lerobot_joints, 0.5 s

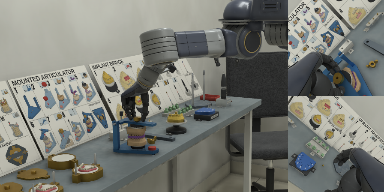R joints 98 67 -61 108 78 -86 -5, 386 -436 238, 0 0 -100, 100 9 0, 68, tips 15 5 124, 23 88 125, 6 88 125, -10 41 66, -21 40 59. L joints 64 89 -106 117 51 -51 55, 457 198 125, 0 0 -100, -97 23 0, 36, tips 15 -22 124, 24 -72 125, 6 -73 125, -10 -40 66, -21 -39 60. Torso joints 579. Base. Camera -436 1567 521, 52 -83 -19, -85 -53 -2
{"right_j1.pos": 98.3, "right_j2.pos": 67.5, "right_j3.pos": -60.7, "right_j4.pos": 108.4, "right_j5.pos": 77.9, "right_j6.pos": -86.1, "right_j7.pos": -4.5, "right_grip.pos": 71, "right_thumb_x.pos": 15.3, "right_thumb_y.pos": 4.7, "right_thumb_z.pos": 124.2, "right_index_x.pos": 23.3, "right_index_y.pos": 87.8, "right_index_z.pos": 125.3, "right_middle_x.pos": 6.1, "right_middle_y.pos": 88.4, "right_middle_z.pos": 125.4, "right_ring_x.pos": -9.8, "right_ring_y.pos": 40.5, "right_ring_z.pos": 65.8, "right_little_x.pos": -20.9, "right_little_y.pos": 39.6, "right_little_z.pos": 59.4, "left_j1.pos": 63.9, "left_j2.pos": 89.4, "left_j3.pos": -106.0, "left_j4.pos": 117.2, "left_j5.pos": 51.4, "left_j6.pos": -50.7, "left_j7.pos": 55.3, "left_grip.pos": 37, "left_thumb_x.pos": 15.2, "left_thumb_y.pos": -21.6, "left_thumb_z.pos": 124.1, "left_index_x.pos": 23.6, "left_index_y.pos": -72.1, "left_index_z.pos": 125.4, "left_middle_x.pos": 6.4, "left_middle_y.pos": -72.7, "left_middle_z.pos": 125.4, "left_ring_x.pos": -10.0, "left_ring_y.pos": -40.0, "left_ring_z.pos": 65.6, "left_little_x.pos": -21.4, "left_little_y.pos": -39.0, "left_little_z.pos": 59.7, "t1.pos": 579.4, "forward.pos": 0.0, "left.pos": 0.0, "turn_left.pos": 0.0}

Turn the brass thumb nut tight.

{"right_j1.pos": 98.4, "right_j2.pos": 67.5, "right_j3.pos": -60.9, "right_j4.pos": 108.5, "right_j5.pos": 77.9, "right_j6.pos": -86.0, "right_j7.pos": -4.5, "right_grip.pos": 72, "right_thumb_x.pos": 15.4, "right_thumb_y.pos": 5.1, "right_thumb_z.pos": 124.2, "right_index_x.pos": 23.2, "right_index_y.pos": 87.8, "right_index_z.pos": 125.3, "right_middle_x.pos": 6.0, "right_middle_y.pos": 88.6, "right_middle_z.pos": 125.4, "right_ring_x.pos": -9.8, "right_ring_y.pos": 40.5, "right_ring_z.pos": 65.8, "right_little_x.pos": -20.7, "right_little_y.pos": 39.6, "right_little_z.pos": 59.5, "left_j1.pos": 43.4, "left_j2.pos": 79.5, "left_j3.pos": -99.0, "left_j4.pos": 113.4, "left_j5.pos": 41.7, "left_j6.pos": -98.9, "left_j7.pos": 109.3, "left_grip.pos": 37, "left_thumb_x.pos": 15.4, "left_thumb_y.pos": -21.9, "left_thumb_z.pos": 124.1, "left_index_x.pos": 23.5, "left_index_y.pos": -72.0, "left_index_z.pos": 125.4, "left_middle_x.pos": 6.3, "left_middle_y.pos": -72.3, "left_middle_z.pos": 125.4, "left_ring_x.pos": -10.0, "left_ring_y.pos": -40.1, "left_ring_z.pos": 65.7, "left_little_x.pos": -20.9, "left_little_y.pos": -38.9, "left_little_z.pos": 59.2, "t1.pos": 580.0, "forward.pos": -0.1, "left.pos": 0.1, "turn_left.pos": 0.0}
